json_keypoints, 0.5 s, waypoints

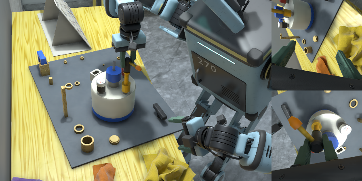R 399 -209 1110, 1 -1 -100, 92 -38 1, 26. L 459 106 1035, -7 -78 -62, 5 62 -79, 90. Base. Camera 1127 541 1911, -54 -52 -67, -73 68 6
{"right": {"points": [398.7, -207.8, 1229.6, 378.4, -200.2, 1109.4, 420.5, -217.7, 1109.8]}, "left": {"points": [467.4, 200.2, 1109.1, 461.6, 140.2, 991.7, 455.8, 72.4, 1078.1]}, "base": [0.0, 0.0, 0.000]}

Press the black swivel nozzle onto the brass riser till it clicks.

{"right": {"points": [400.3, -208.1, 1221.2, 391.0, -205.3, 1101.2, 409.5, -213.0, 1101.2]}, "left": {"points": [468.1, 200.0, 1108.9, 462.2, 140.0, 991.5, 456.5, 72.2, 1077.9]}, "base": [-0.1, -0.1, 0.000]}
